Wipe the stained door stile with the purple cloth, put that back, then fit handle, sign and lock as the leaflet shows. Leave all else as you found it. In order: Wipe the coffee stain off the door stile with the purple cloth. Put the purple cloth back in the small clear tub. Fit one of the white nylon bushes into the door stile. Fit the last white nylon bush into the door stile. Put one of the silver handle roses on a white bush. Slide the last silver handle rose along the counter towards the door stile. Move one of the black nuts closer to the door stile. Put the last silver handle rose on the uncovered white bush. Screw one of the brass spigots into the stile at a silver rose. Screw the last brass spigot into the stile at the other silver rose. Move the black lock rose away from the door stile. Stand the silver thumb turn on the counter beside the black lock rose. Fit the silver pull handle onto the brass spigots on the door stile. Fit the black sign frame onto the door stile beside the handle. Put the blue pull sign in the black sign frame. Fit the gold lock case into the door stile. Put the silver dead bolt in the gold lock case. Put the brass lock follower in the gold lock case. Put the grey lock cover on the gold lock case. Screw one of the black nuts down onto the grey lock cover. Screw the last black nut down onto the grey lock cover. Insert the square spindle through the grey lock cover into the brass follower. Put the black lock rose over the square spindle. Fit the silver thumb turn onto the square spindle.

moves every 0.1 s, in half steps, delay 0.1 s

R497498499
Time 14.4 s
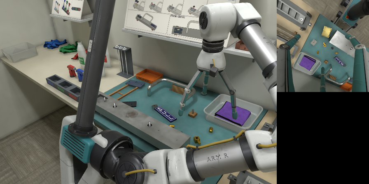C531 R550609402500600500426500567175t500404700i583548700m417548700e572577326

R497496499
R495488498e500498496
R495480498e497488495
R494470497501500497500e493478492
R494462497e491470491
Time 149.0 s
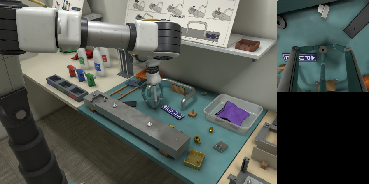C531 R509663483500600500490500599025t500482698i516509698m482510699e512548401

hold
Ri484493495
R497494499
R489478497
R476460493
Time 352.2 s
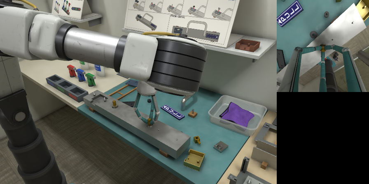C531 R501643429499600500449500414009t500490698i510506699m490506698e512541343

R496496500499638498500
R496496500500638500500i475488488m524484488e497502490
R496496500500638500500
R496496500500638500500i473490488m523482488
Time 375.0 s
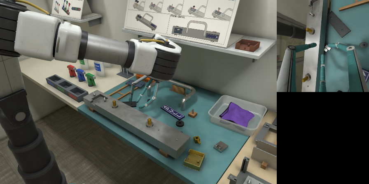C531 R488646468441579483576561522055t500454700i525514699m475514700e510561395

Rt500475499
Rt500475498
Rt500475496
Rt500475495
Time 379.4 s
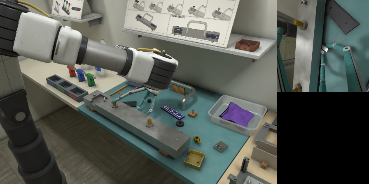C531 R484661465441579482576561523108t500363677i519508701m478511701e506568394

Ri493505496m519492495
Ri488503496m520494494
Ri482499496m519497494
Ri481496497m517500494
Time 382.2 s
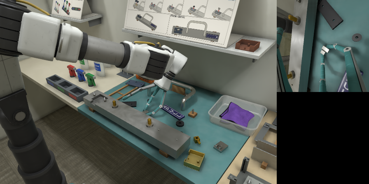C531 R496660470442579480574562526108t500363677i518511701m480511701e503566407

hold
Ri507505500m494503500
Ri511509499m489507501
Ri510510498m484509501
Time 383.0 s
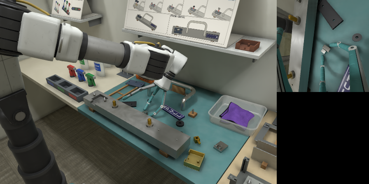C531 R496660470442579480574562526123t500363677i529518699m471515701e503566407

Ri492495503m505498500
R496500497500500500500i489495502m499500500
R497498499i492498500m495502500
Ri495501497m494503499
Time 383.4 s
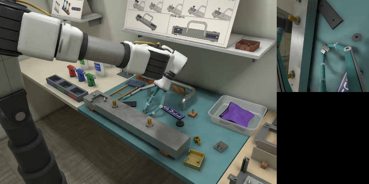C531 R496660470442579480574562526111t500363677i521511704m478512701e503567407

Ri505507497m495504499
Ri507508497m498504499
Ri509505498m502500500
Ri508502499m503498500
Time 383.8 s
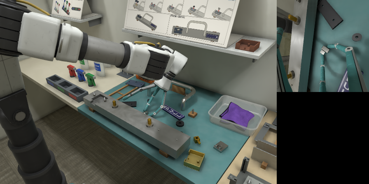C531 R497660470442579480574562526117t500363677i522515700m473515700e503567407

R497490499i507499502m504497501
R497478499i504497503
R497468499i498497502m501499500
R496462500i495498500
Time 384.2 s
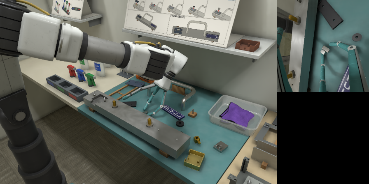C531 R497659470442579480574562526119t500363677i531515701m477513701e504566406

R497468499i495500498m499501499
Rm499502499
Rm499502499
Rm499501500
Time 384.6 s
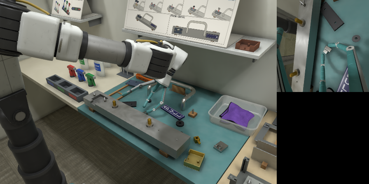C531 R497655470442579480575561526116t500363677i525514700m476513700e505564404

hold
hold
Rt500520513i498499500m498501500
Rt500523514
Rt500523513
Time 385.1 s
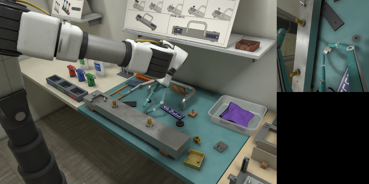C531 R497654470442579480574562526105t500380688i524513700m474515700e505564404

Rt500524511
Rt500525510
Rt500525508
Rt500525506
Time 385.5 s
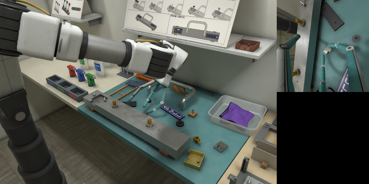C531 R497654470442579480574562526087t500408700i523513700m474516700e505564404

Rt500525505
Rt500521503
Rt500515500
Rt500510499
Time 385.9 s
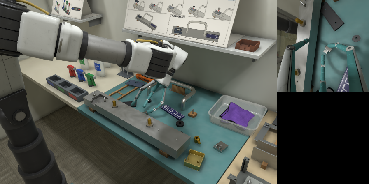C531 R496654470442579480574562526065t500441706i523513700m474516700e505564404

Rt500509498
Rt500509498
Rt500509498
R493488495t500480496i508505500m495502500
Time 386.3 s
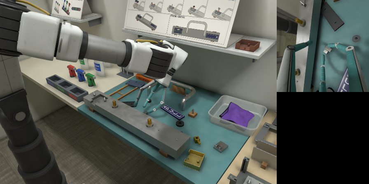C531 R496654470442579480574562526057t500452704i523513700m474516700e505564404

R482472485t500482496
R466446475504498498500t500493497m496502500
R448418462506494494500t500508499
R437410480517484486500t500511500e535458422
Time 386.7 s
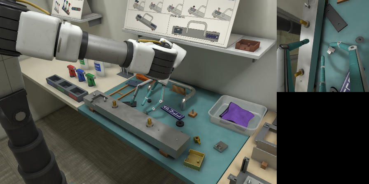C531 R493648467443580480575560527074t500441700i531518700m469518700e509562396

R435428515529470473500t500512500e524462453
R440454553537458464500t500512500e511472496
R446476580541450457500t500512500
R451486590539446454500t500501500i499500500m501500500
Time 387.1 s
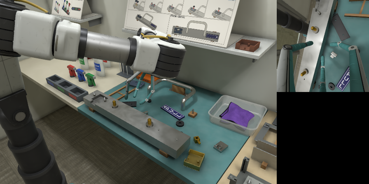C531 R485640470459590485576543548065t500455700i531518700m469518700e512557391

R452492592535444451500t500503499i493496498m507496498
R456508586531444451500t500503500i501500500m500500499
R461534578525450454500t500505500i502501500m498501500
R470560557518462465500t500505500
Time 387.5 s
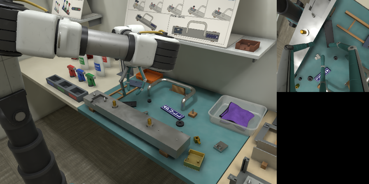C531 R480641487491600496562509578059t500461699i530517699m470517699e509557402

R481578533t500503499i496498499m504498500
R492574514t500502500i501500500m499500500
R496556502
R498532501
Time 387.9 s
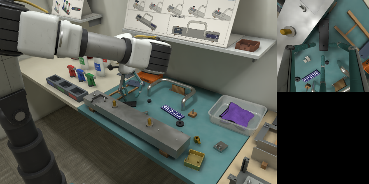C531 R478653492500600499554501584058t500464699i531517699m470517699e505563406

R497516499i501501500
hold
hold
hold
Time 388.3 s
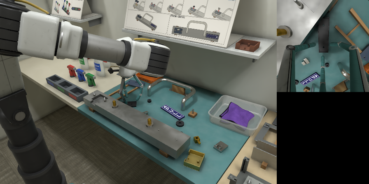C531 R478655492500600500554500584059t500464699i532518699m469518699e505564406

hold
R512502500e504492498
R526510502
R533520502
R529530503
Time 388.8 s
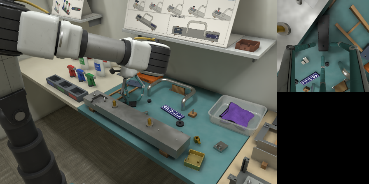C531 R482657492500600500554500584059t500464699i532518699m469518699e505564406

R519532501
R507530501
R500520500
hold
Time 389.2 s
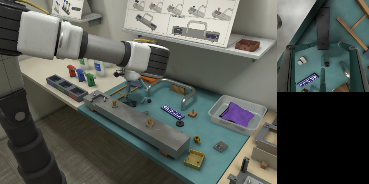C531 R484662492500600500554501584059t500464699i532518699m469518699e504565406

hold
hold
hold
Rt500506501i495497501m505498501
Rt500506500m505499501
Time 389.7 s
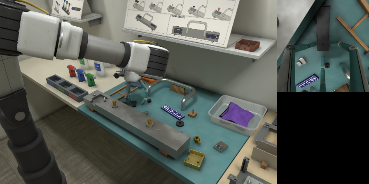C531 R484663492500600500554500584057t500466700i531518699m469517699e504566406

Rt500506500i495497500
Rt500507500i493497500m505498501
Ri493496499m504498500
Rt500508499i492495499m504497500
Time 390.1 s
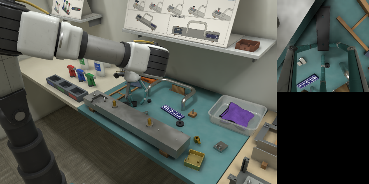C531 R484662492500600500554500584047t500471701i527517700m475516700e504566406

Rt500510498i493492498m502498499
Rm498499498
hold
hold
hold
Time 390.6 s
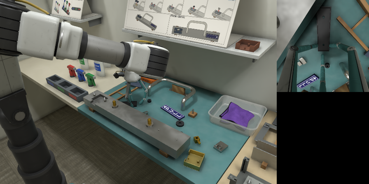C531 R484663492500600500554500584045t500473700i526518700m475514698e504566406

R499498507500492500500
R500498516500484500500
R500498525499474498500
R498498530499468498500
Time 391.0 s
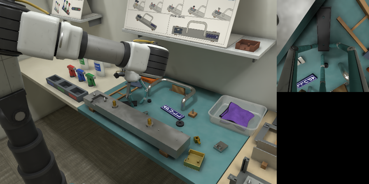C531 R484663494500600500550500587046t500473700i526518700m474514698e504566407

R499498532499466498500
R501498531500464500500
R500498534500464500500
R499498532502464499500
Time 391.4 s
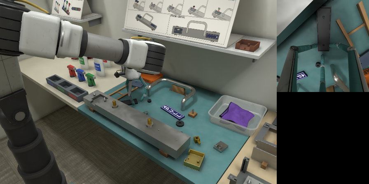C531 R485663499500600500530500595046t500473700i526518700m474514698e501564413

R499498532502466499500
R499498532500466500500e489488531
R502498533500466500500
R500498534500464500500
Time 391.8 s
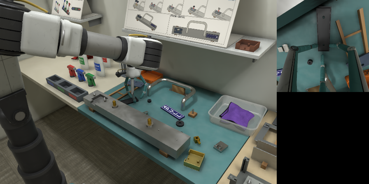C531 R485663504500600500513500599046t500473700i526518700m474514698e500564417

R501498531500464500500
R499498532502464499500
R502498533502466499500
R499498532501466497500
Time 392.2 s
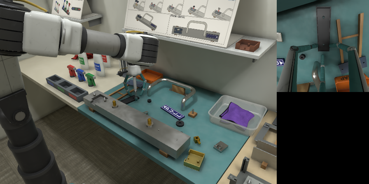C531 R486663510500600500490500600046t500473700i527518700m474514698e497562423

R500498530499468498500
R500498525499472498500
R498498517500480500500
R498498508
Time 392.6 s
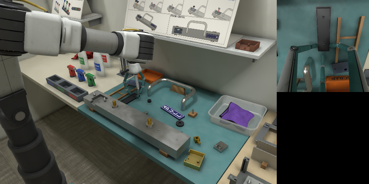C531 R486662515500600500474500597046t500473700i527518700m474514698e494561428

hold
hold
hold
Rt500494500i503502500m495504501
Ri505503500
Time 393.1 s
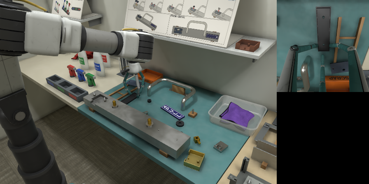C531 R486663515500600500472500596046t500473700i527518700m474514698e494561428

Ri506503500
Rt500494500i503502500
Rt500494500i499499500
Ri497498500
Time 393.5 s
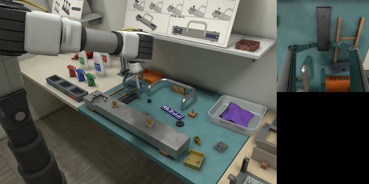C531 R486663515500600500472500596058t500466700i532521700m469517699e494561428

hold
Ri496498500
Ri496498500
Ri496499500
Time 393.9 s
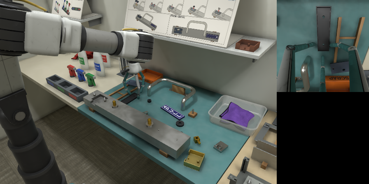C531 R486663515500600500472500596058t500462700i528519700m469517699e494561428

Ri498500500
Ri501501501
Ri503502501
Ri506503500
R497486499t500498499i510502498m496503500
R497466499t500494499i513503498m493504500
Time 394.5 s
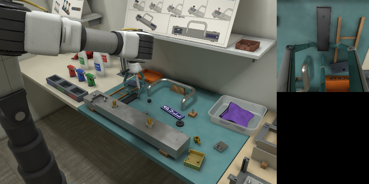C531 R486662515500600500472500596060t500462700i530520701m469518699e494561428

R499448482490502494500i507502499e512468505
R503442451473504483500t500497500i502501500e506458515
R504452416455508472500e495462528
R508466389441510464500e482474537
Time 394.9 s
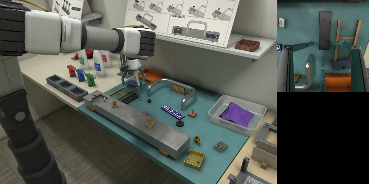C531 R487655510505600492474509596074t500456699i539522699m463521699e496556429

R509478374436510458500e470488546
R512484368431510453500e461498549
R511490366431510453500e455490556
R513496365432510450500e448486563
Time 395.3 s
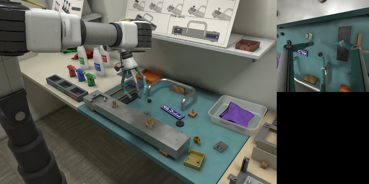C531 R490652491522590463483541590074t500456699i538522699m463521699e493554434

R513506386443508458500e449500553
R509524420459504470500e452522537
R503530455477502483500
R500524479
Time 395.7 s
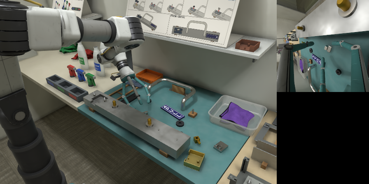C531 R493652469539564434501571570074t500456699i538522699m463521699e484555442

hold
hold
hold
hold
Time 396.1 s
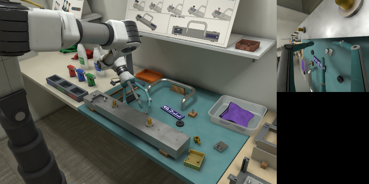C531 R493654467541562433503573568074t500456699i538522699m463521699e483556443

hold
Rt500513500i489494500m499501500
Rt500513502i488493502
Rt500513501i488493501
Rt500514500i487493500
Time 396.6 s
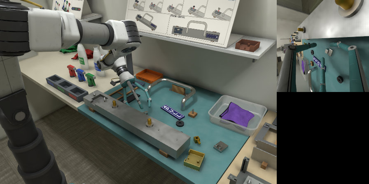C531 R493654467541562433503573568059t500468701i528516700m462522699e483556443

Rt500516499i486492499
Rt500513499i488493499
hold
hold
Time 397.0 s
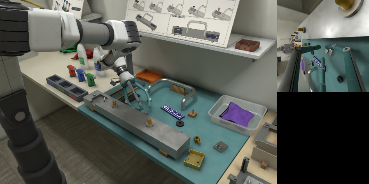C531 R493654467541562433503573568035t500486700i513507699m462522699e483556443

hold
R496502502500506500500
R497510506500512500500
R496522509500514500500
R497530506500512500500
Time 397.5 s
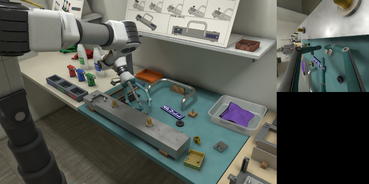C531 R493655467539562431504573568033t500487700i511506699m462522699e482557443

R497532504
R498530501
R496520502
hold
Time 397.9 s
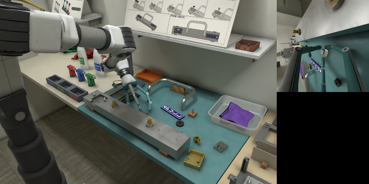C531 R493660468535562429508573568033t500487700i511506699m462522699e477563445

R497502499
Ri502502501
Ri502504502
Ri503506502
Rt500504500i495500501m506497500
Ri495501501
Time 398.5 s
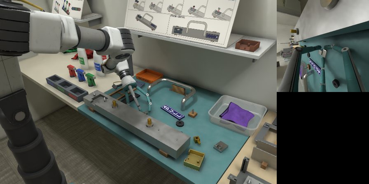C531 R493661468535562430508573568032t500487700i510505699m462522699e477563445

Ri495501501m506497500
Ri494500500m505497500
Ri494499499
Ri493499498m506496500
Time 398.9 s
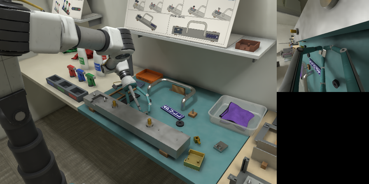C531 R493661468535562430508573568024t500491700i506504701m466520699e477563445

hold
Ri496500498m508497500
Ri497501498m509497499
Ri498502499m510497499
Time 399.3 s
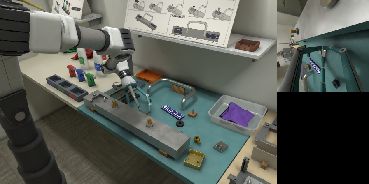C531 R493662468535562430508573568023t500491700i506503700m465519700e477563445

hold
hold
R497484499
R497474499
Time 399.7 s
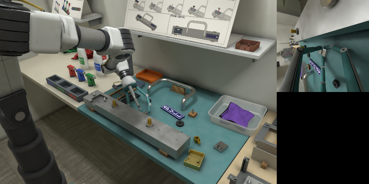C531 R493661468535562430508573568024t500491700i508504700m468519700e477563445

R497472499
hold
hold
hold
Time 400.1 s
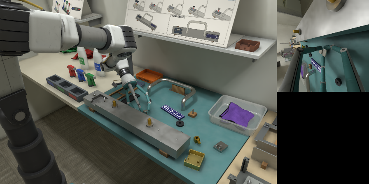C531 R493658468535562430508573568024t500491700i509504701m468519700e479561444

hold
R510482493507500505500
R526466481517500511500
R553458464536500519500e628420401
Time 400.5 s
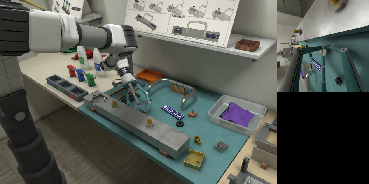C531 R493657468534563431507572569024t500491700i509504701m469519700e480560444

R573462446550500530500e651412351
R587470434561500537500e653416305
R591478430567500539500e633432275
R593482429569500540500
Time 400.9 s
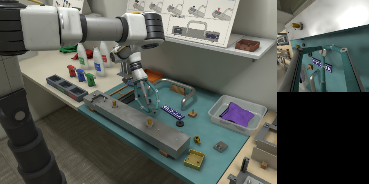C531 R505653461523585452496550586024t500491700i509504701m469519700e503547423

R592486431569500540500
R594488430569498540500
R596492429571498539500
R597494427571498539500
